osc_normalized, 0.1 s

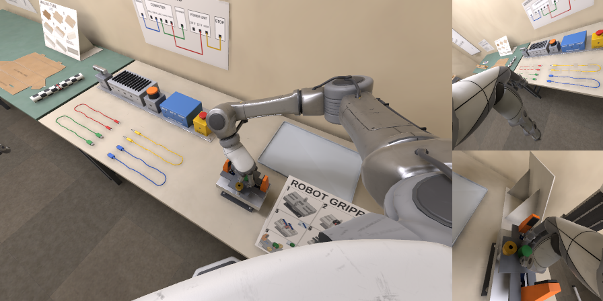R 414 -183 126, -5 -2 -100, -96 -29 6, 20, tips 16 33 134, 27 70 135, 5 69 135, -11 46 60. L 472 399 373, 0 0 -100, -100 0 0, 104, tips 9 10 133, 25 -112 135, 6 -113 135, -11 -113 131. Base. Camera 123 -20 734, 56 -18 -81, -30 -95 0

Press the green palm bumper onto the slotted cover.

[0.001, 0.001, -0.004, 0.000, 0.000, 0.000, 0.90, 0.013, 0.010, -0.003, 0.000, 0.000, 0.000, 0.000, 0.000, 0.000, 0.000, 0.000, 0.000, 0.000, 0.000, 0.000, 0.000, 0.000, 0.000, -1.00, 0.000, 0.000, 0.000, 0.000, 0.000, 0.000, 0.000, 0.000, 0.000, 0.000, 0.000, 0.000, 0.000, 0.000, 0.000]
